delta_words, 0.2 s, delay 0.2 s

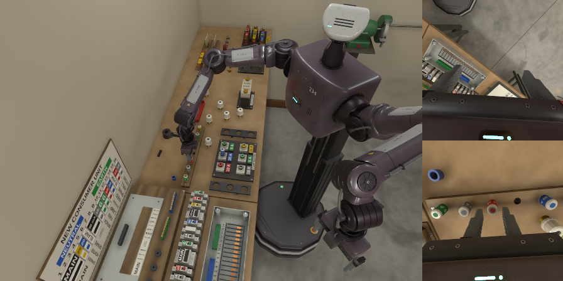R -167 1176 870, 0 100 0, 18 0 98, 34. L 283 779 260, 0 100 0, 43 0 -90, 110. Base. Camera 1249, -4 77 63, 100 5 0

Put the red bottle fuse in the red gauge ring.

R left 1 down 11 tipaway 0 L right 0 tipaway 0 B500500500
